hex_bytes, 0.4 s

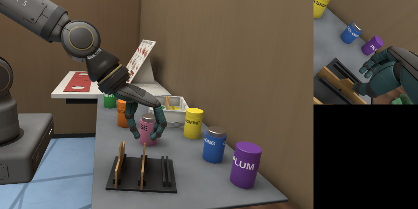R -10 196 435, 10 100 1, 100 -10 1, 20, tips 13 23 104, 18 56 105, 3 56 105. Base. Camera 293, 2 29 96, 100 -7 0

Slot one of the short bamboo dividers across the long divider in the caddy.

81180B811800800800C07800800800800800800800800800800800800
